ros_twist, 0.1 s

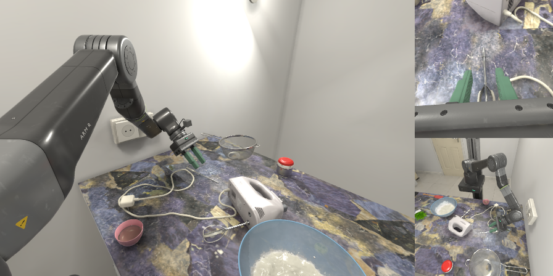R 608 318 63, 20 -70 -69, -96 -27 0, 36. Camera 192 -178 457, 62 67 -40, 74 -68 1

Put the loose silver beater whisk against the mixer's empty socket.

twist: {linear: {x: 0.011, y: -0.048, z: -0.069}, angular: {x: 0.00, y: 0.00, z: 0.00}}
gripper: {position: 0.028}
